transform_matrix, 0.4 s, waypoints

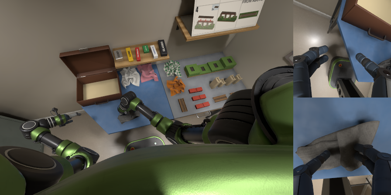R 395 48 42, 4 -19 -98, 20 -96 19, 51, tips 0 -35 145, 12 33 146, -12 33 147. L 421 419 122, 34 -24 -91, 17 -94 31, 60, tips 0 39 145, 12 -38 147, -12 -38 146. Base. Camera 91 -12 939, 40 -10 -91, -24 -97 0
right matrix: 0.978 0.204 0.038 0.395 0.207 -0.960 -0.188 0.048 -0.002 0.191 -0.982 0.042; gripper: 0.051; thumb: 0.000 -0.035 0.145; index: 0.012 0.033 0.146; middle: -0.012 0.033 0.147
left matrix: 0.925 0.165 0.342 0.421 0.255 -0.937 -0.237 0.419 0.281 0.307 -0.909 0.122; gripper: 0.060; thumb: 0.000 0.039 0.145; index: 0.012 -0.038 0.147; middle: -0.012 -0.038 0.146
base: 0.000 0.000 0.000

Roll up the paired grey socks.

right matrix: 0.990 0.144 -0.008 0.397 0.144 -0.989 0.037 0.048 -0.003 -0.037 -0.999 0.066; gripper: 0.064; thumb: 0.000 -0.042 0.145; index: 0.012 0.041 0.146; middle: -0.012 0.041 0.147
left matrix: 0.925 0.166 0.341 0.421 0.255 -0.937 -0.237 0.419 0.281 0.306 -0.910 0.122
